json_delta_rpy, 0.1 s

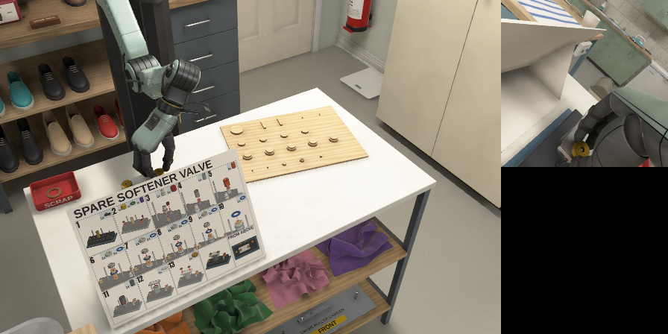R 608 342 157, 0 1 -100, 79 -61 0, 20, tips 19 36 149, 31 75 150, 8 75 150, -14 51 67. Base. Camera 1536 791 1042, -73 -16 -66, -20 98 -1

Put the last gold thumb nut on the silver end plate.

{"arm": {"position": {"x": -0.5, "y": -0.6, "z": 0.1}, "rotation": {"roll": -0.1, "pitch": 0.1, "yaw": 9.2}, "grip": 0.18, "middle": {"middle_x": 0.0, "middle_y": 1.0, "middle_z": 0.1}}}
